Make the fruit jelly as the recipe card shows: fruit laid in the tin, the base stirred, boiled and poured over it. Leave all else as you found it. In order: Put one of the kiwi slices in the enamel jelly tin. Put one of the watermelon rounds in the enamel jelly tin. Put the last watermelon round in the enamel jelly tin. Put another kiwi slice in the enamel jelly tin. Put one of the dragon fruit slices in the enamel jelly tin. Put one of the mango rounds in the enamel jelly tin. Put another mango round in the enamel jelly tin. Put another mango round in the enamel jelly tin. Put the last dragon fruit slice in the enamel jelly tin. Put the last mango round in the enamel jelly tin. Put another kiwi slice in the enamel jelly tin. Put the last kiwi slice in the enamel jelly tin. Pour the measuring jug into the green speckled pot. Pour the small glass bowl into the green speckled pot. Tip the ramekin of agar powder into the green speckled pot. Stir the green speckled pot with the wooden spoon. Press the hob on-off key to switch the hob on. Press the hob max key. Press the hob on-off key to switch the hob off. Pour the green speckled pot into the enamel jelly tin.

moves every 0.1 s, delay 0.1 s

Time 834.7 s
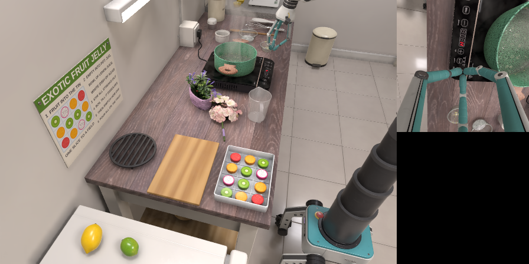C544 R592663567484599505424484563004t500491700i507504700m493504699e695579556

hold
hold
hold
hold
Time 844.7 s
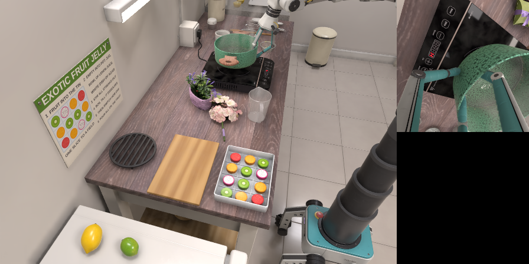C544 R569666556477597507407476529000t500489698i503499699m497500697e677590556

R501495498
hold
hold
hold
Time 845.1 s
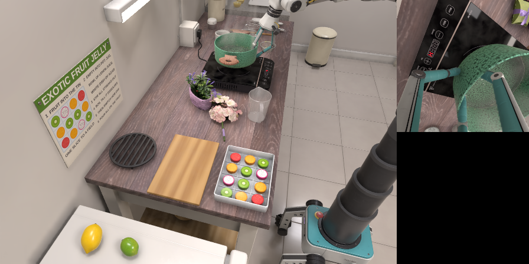C544 R569666556476597508408475529000t500489698i503499699m497500697e678590556

hold
R501495498501500504500
hold
hold
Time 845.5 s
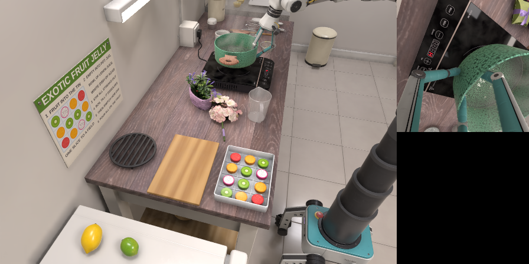C544 R569666556475597508408474529000t500489698i503499699m497500697e678590557

hold
hold
hold
hold
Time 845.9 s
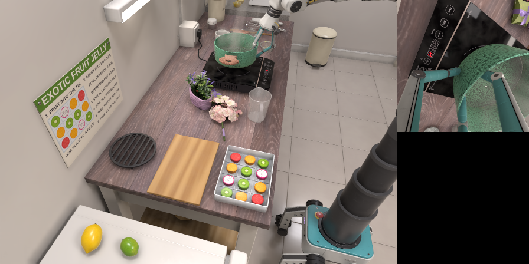C544 R569666556475597508408474529000t500489698i503499699m497500697e678590557

hold
hold
hold
hold
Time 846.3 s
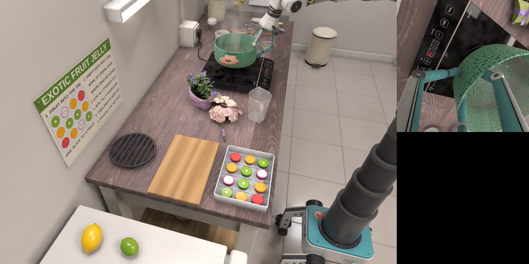C544 R569666556475597507408474529000t500489698i503499699m497500697e678590556

hold
hold
hold
hold
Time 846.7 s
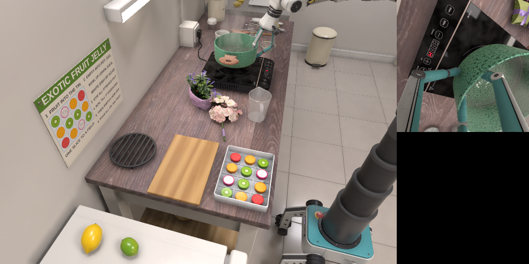C544 R569666556475597507408474529000t500489698i503499699m497500697e678590556

hold
hold
hold
hold
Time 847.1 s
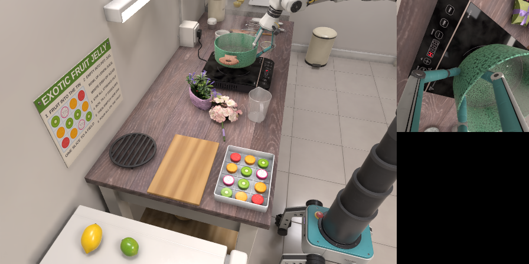C544 R569666556475597507408474529000t500489698i503499699m497500697e678590556

hold
hold
hold
hold
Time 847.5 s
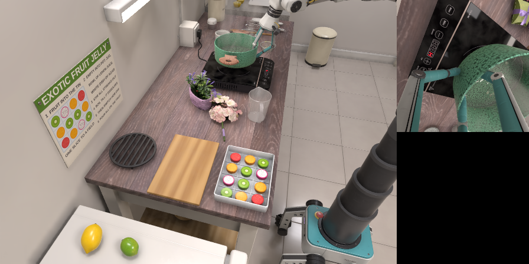C544 R569666556475597507408474529000t500489698i503499699m497500697e678590556

hold
hold
hold
hold
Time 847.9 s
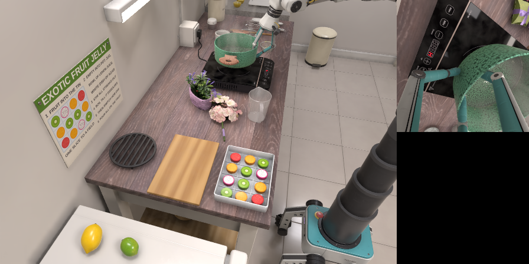C544 R569666556475597507408474529000t500489698i503499699m497500697e678590556

hold
hold
hold
hold
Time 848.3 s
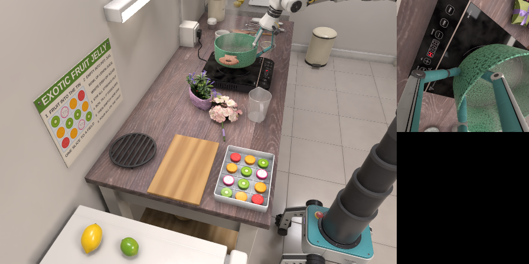C544 R569666556475597507408474529000t500489698i503499699m497500697e678590556

hold
hold
hold
hold
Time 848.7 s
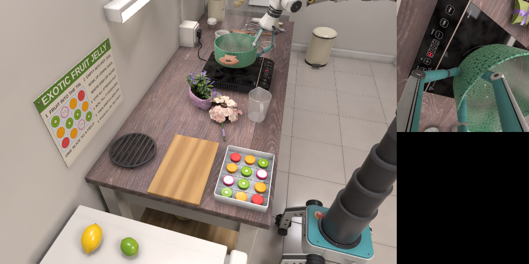C544 R569666556475597507408474529000t500489698i503499699m497500697e678590556

hold
hold
hold
hold
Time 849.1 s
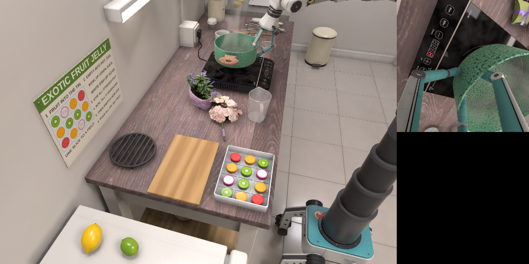C544 R569666556475597507408474529000t500489698i503499699m497500697e678590556

hold
hold
hold
hold
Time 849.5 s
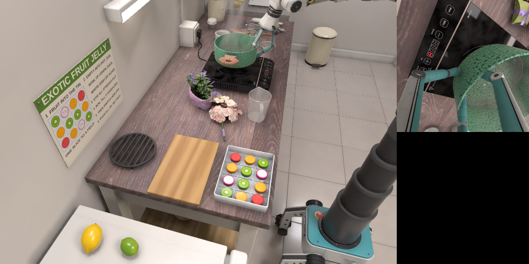C544 R569666556475597507408474529000t500489698i503499699m497500697e678590556

hold
hold
hold
hold
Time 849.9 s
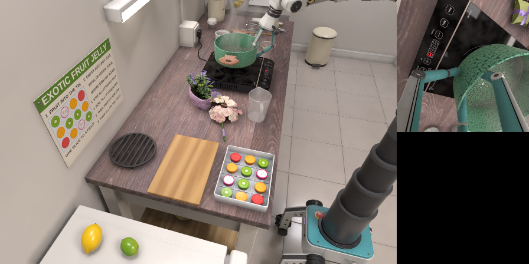C544 R569666556475597507408474529000t500489698i503499699m497500697e678590556

hold
hold
hold
hold
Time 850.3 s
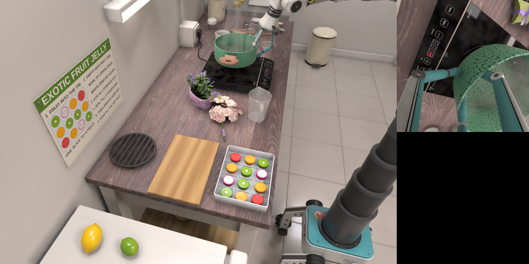C544 R569666556475597507408474529000t500489698i503499699m497500697e678590556

hold
hold
hold
hold
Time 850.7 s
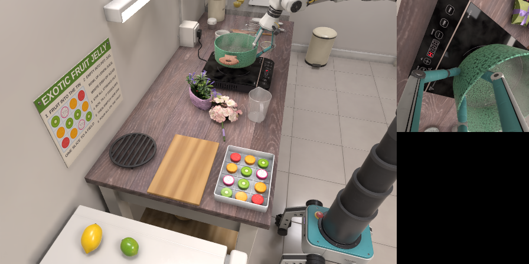C544 R569666556475597507408474529000t500489698i503499699m497500697e678590556

hold
hold
hold
hold
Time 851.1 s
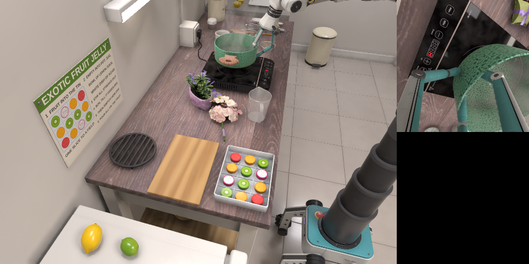C544 R569666556475597507408474529000t500489698i503499699m497500697e678590556

hold
hold
R501486495
R501477490501501503500
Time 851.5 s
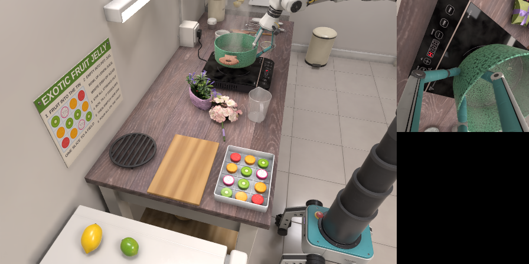C544 R569666556475597507408474529000t500489698i503499699m497500697e678590557

R499467481500502503500
R498462473500504502500
R497459465499505501500
R498458462499505501500e483495499
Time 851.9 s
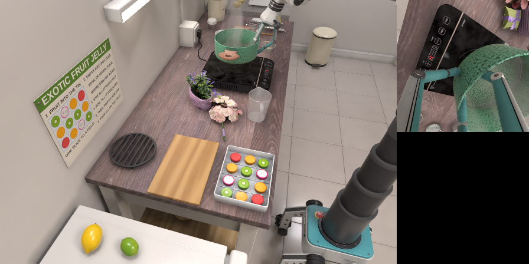C544 R568654546477597507409476534000t500489698i503499699m497500697e675589557

R497458458498505501500e479495498
R497461455498506501500e478495498
R497468452498507501500e474499496
R497474449498507500500e472501495
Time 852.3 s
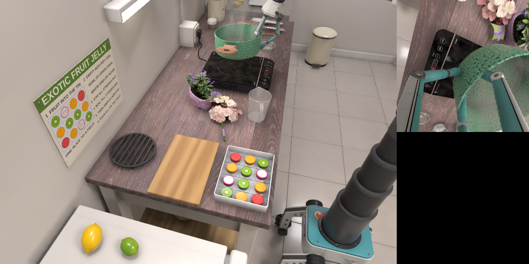C544 R567643533480598505411480540000t500489698i503499699m497500697e667589556

R497480447497507500500e470504493
R496483445497507500500e469504492
R496485445497507500500e468502491
R496486445498507500500e466502489
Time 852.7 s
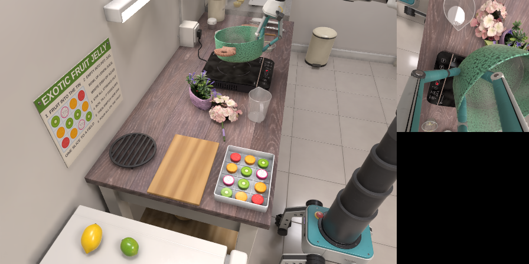C544 R565638514485599502414486548000t500489698i503499699m497500697e654591553

R496486445498508500500e466501488
R497486445498508500500e467496488
R496486445497508501500e469489488
R497486445498507500500e469483488
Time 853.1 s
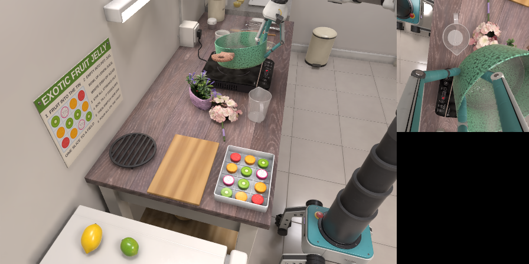C544 R564635496489599499418492557000t500489698i503499699m497500697e641590548

R497486445498507500500e469481487
R496486445498507500500e466485483
R496488445498508500500e466488481
R496490445498508500500e469484482
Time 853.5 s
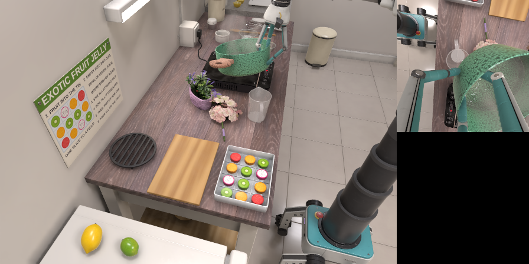C544 R562632476493600495424497564000t500489698i503499699m497500697e628585542

R497494445498508500500e469486479
R496497445498507500500e470491478
R497502445498507500500e470499475
R496505446498507500500e470505472
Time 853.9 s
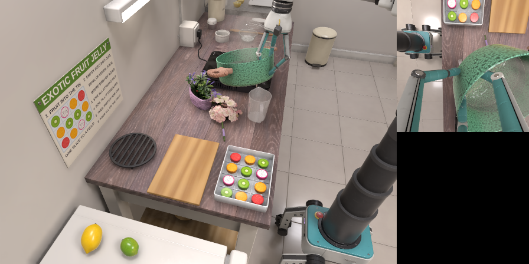C544 R560632457496600491430504571000t500489698i503500699m497500697e616582534

R496506446498508500500e471505471
R496506446498508499500e472506470
R497507446498507499500e472506467
R497507446498507499500e474506467
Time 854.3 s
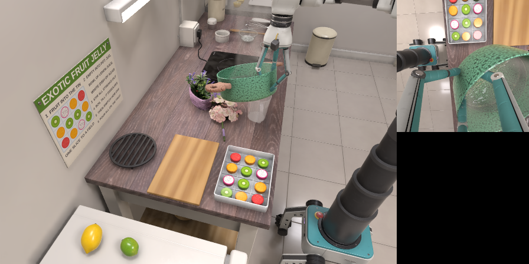C544 R559636438499599486437510577000t500489698i503500699m497500697e606584523

R497507446499507500500e475505466
R496507446499508500500e476506464
R496506446499508500500e477507462
R497507446499508499500e479507462
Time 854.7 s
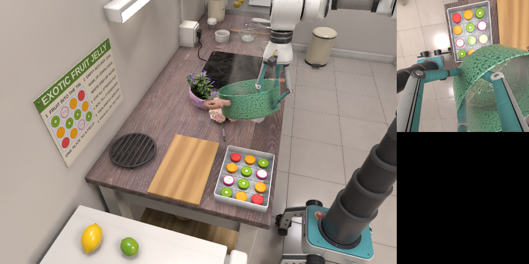C544 R557640419502598482445516582000t500490698i503500699m497501697e598588511

R497507446499507499500e481507462
R497507446499507499500e482505461
R497507446499507499500e484505461
R496508446499508499500e485504460
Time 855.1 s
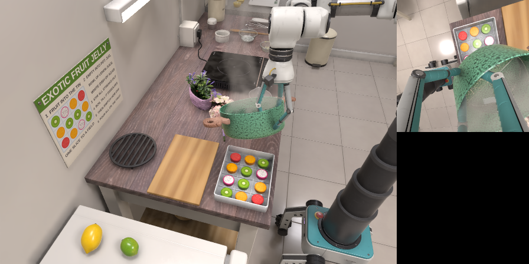C544 R556644400504597478453522586000t500490698i503500700m497501697e591591497

R496507447499508499500
R496508447499508499500e489512455
R497507447499507499500e491512454
R497507446499507499500e493511454
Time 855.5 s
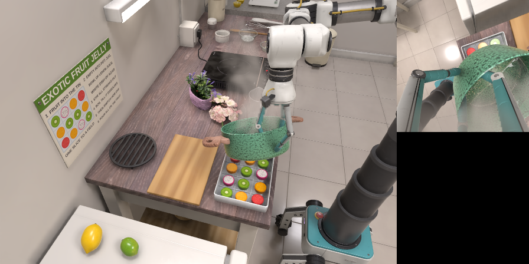C544 R554648381506596473463527589000t500490698i503500700m498501697e588596482

R497507446499507499500e494505455
R497508448499508499500e495503456
R498513455499507499500e497504462
R498518465500505500500e500507470
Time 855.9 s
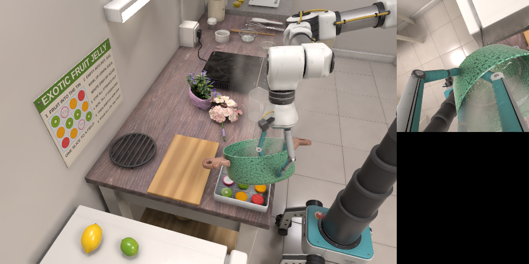C544 R552653361507594468472533590000t500490698i503500700m498501697e586599468

R500520479e501507480
R500518491e502507489
R501510499e500502493
R502503501e500500496
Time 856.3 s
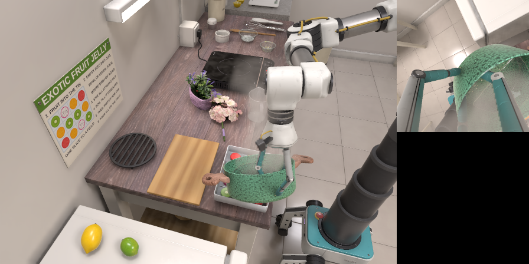C544 R552660357507594467474534590000t500490698i503500700m498501697e587603464

Re498495496
hold
hold
R502496500504500500500
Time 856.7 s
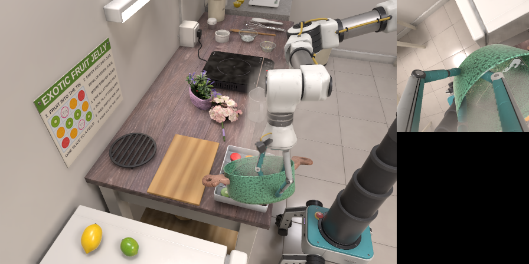C544 R552660357506594467474534590000t500490698i503500700m498501697e587603464

hold
R501496500504500500500
hold
hold
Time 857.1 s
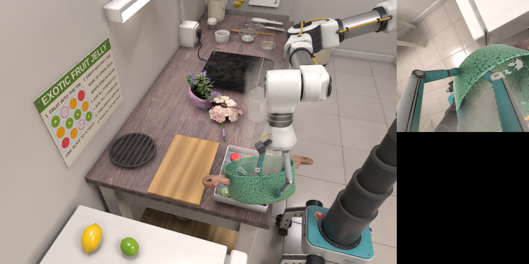C544 R552660357507594468474533591000t500490698i503500700m498501697e587603463

hold
R502496501503500500500
hold
hold
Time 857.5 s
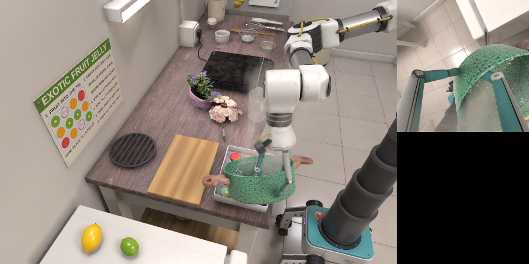C544 R552660358508594468474533591000t500490698i503500700m498501697e587603463

hold
hold
hold
hold
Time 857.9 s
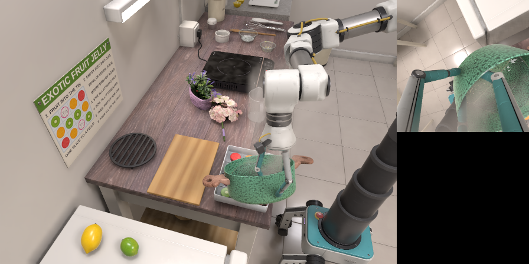C544 R552660358508594468474533591000t500490698i503500700m498501697e587603463

hold
hold
hold
hold
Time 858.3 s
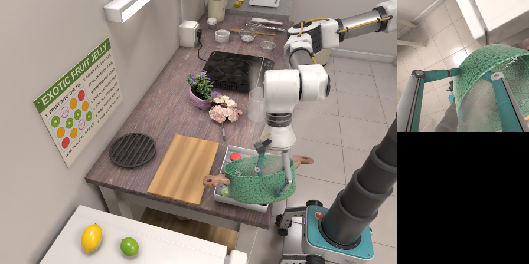C544 R552660358508594468474533591000t500490698i503500700m498501697e587603463

hold
hold
hold
hold
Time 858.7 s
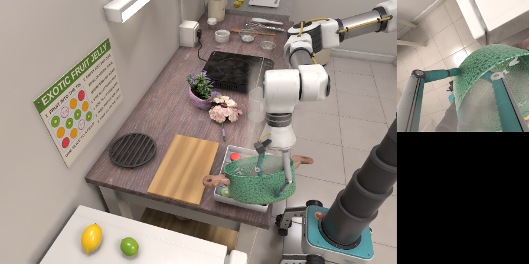C544 R552660358508594468474533591000t500490698i503500700m498501697e587603463

hold
hold
hold
hold
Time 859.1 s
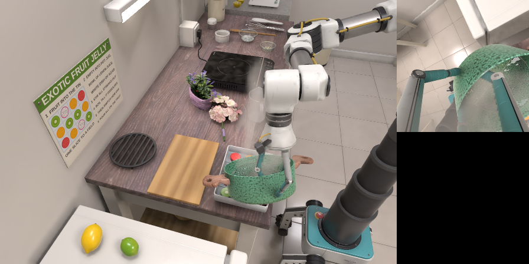C544 R552660358508594468474533591000t500490698i503500700m498501697e587603463

hold
hold
hold
hold
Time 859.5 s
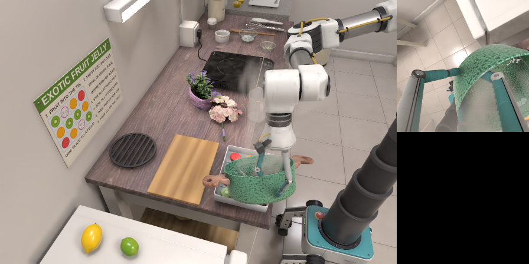C544 R552660358508594468474533591000t500490698i503500700m498501697e587603463

hold
hold
hold
hold
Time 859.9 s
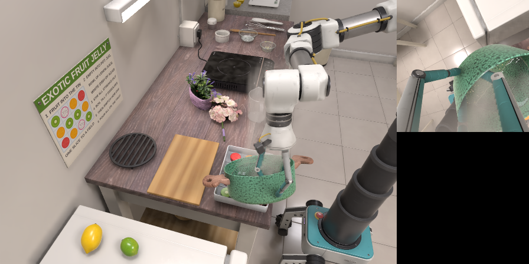C544 R552660358508594468474533591000t500490698i503500700m498501697e587603463

hold
hold
hold
hold
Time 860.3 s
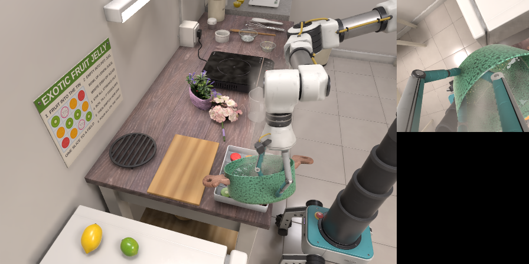C544 R552660358508594468474533591000t500490698i503500700m498501697e587603463

hold
hold
hold
hold
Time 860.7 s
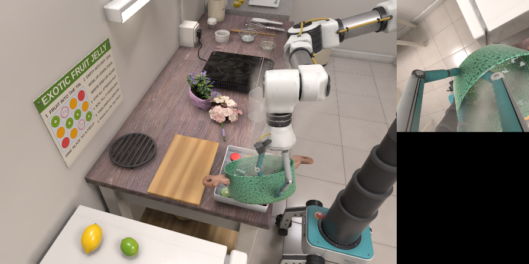C544 R552660358508594468474533591000t500490698i503500700m498501697e587603463

hold
hold
hold
hold
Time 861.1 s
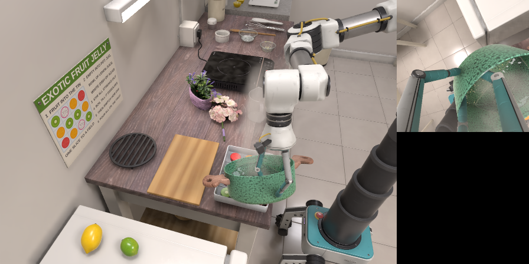C544 R552660358508594468474533591000t500490698i503500700m498501697e587603463

hold
hold
hold
hold
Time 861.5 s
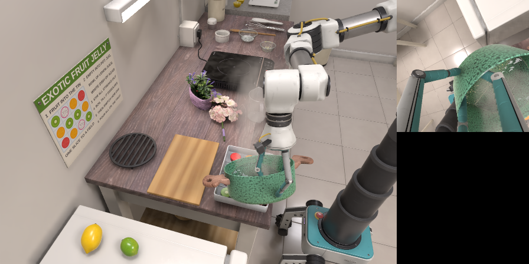C544 R552660358508594468474533591000t500490698i503500700m498501697e587603463

hold
hold
hold
hold
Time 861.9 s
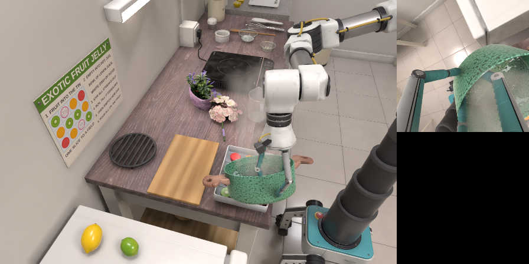C544 R552660358508594468474533591000t500490698i503500700m498501697e587603463

hold
hold
hold
hold
